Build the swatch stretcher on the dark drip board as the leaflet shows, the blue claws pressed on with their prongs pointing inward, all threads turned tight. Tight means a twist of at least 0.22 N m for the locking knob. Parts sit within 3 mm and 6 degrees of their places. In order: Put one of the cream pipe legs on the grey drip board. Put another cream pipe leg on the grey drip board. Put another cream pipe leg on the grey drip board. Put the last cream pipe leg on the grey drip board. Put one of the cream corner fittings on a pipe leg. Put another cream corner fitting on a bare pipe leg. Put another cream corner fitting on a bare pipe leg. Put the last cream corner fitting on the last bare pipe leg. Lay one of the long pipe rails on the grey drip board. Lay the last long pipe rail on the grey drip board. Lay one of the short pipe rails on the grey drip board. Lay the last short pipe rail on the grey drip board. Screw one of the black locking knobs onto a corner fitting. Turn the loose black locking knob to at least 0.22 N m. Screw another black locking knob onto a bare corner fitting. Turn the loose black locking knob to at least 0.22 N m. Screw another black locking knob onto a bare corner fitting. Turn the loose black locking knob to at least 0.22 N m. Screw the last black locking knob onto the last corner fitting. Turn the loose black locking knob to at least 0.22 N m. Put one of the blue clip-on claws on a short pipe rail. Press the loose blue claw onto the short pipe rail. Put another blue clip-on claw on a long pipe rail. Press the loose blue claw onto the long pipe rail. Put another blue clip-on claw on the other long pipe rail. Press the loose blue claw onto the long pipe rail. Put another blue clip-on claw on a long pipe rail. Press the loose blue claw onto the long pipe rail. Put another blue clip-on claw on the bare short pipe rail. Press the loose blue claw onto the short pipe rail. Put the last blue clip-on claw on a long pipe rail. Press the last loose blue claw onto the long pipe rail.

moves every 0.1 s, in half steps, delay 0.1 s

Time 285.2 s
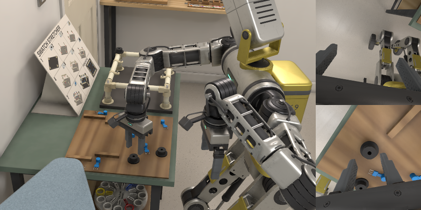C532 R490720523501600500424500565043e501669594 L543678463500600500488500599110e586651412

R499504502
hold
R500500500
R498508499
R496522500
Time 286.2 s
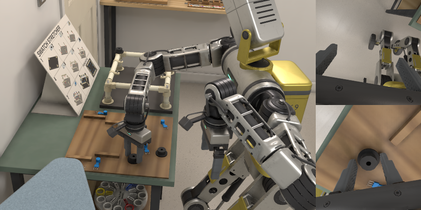C532 R489727523500600501424500565043e502672594 L543678463500600500488500599110e586651412

hold
R500500500500500500460
R500500500500500500460
R500500500500500500471
hold
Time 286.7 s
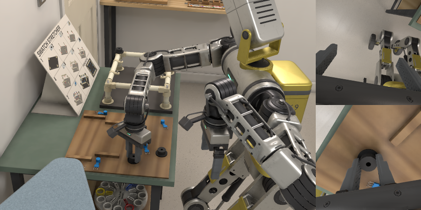C532 R489728523500600501424500565028e502672594 L543678463500600500488500599110e586651412

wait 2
R497480508500498500500
R493460519500494500500
R482450550500476500500
R471454583500454500500
R463458604498434499500
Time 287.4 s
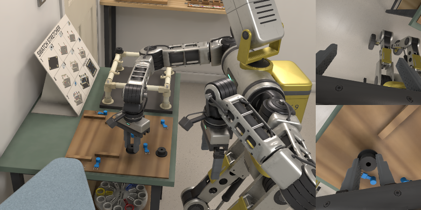C532 R486718533499600500414499550028e501667604 L543678463500600500488500599110e586651412

R461462608501422498500
R463466604501416498500
R465468601500412500500
R466470599500410500500
R465470596500410500500
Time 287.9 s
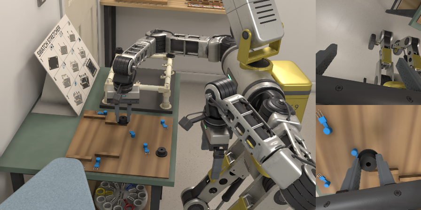C532 R475708564500600500405500468028e506661627 L543678463500600500488500599110e586651412

R466470595500410500500
R466470595500410500500
R464468598502410501500
R464466602502410501500
R462466606500416500500
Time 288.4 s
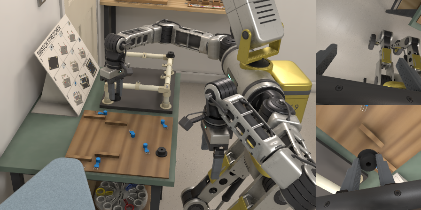C532 R467701587500600500451500413028e514657641 L543678463500600500488500599110e586651412

R461468608500424500500
R464474598502438501500
R471482583502454501500
R479498555502476501500
R489512529
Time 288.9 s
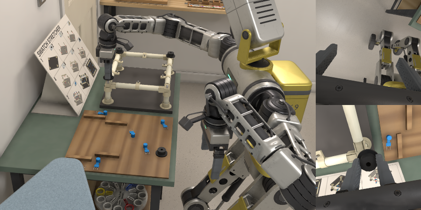C532 R458695611500600500498500400028e519655647 L543678463500600500488500599110e586651412

R497512512
hold
R500500500
hold
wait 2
R501508498498490499500
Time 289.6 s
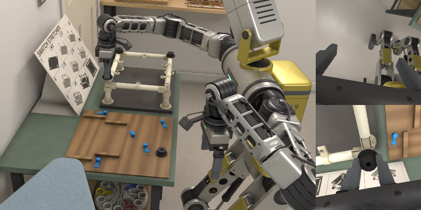C532 R458697612500600500499500400028e520655647 L543678463500600500488500599110e586651412

R504516498498482499500
R503518499500480500500
R502516501500482500500
R500514500500488500500
R500512500
